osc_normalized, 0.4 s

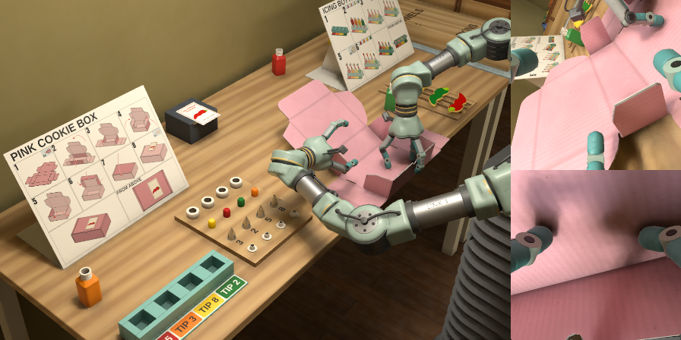R 471 29 23, -20 5 -98, -69 -71 11, 81, tips 0 -49 147, 42 24 146, -42 24 146. L 571 212 117, 9 -97 -23, -89 3 -46, 105, tips 0 60 146, 52 -30 147, -52 -31 146. Base. Camera -359 1406 1123, 59 -56 -59, -68 -73 1

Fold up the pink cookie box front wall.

[0.000, 0.000, 0.000, 0.000, 0.000, 0.000, -0.13, 0.000, 0.000, 0.000, 0.000, 0.000, 0.000, 0.000, 0.000, 0.000, -0.038, -0.142, -0.105, -0.026, 0.012, 0.022, -0.48, 0.000, 0.000, 0.000, 0.000, 0.000, 0.000, 0.000, 0.000, 0.000, 0.000, 0.000, 0.000]
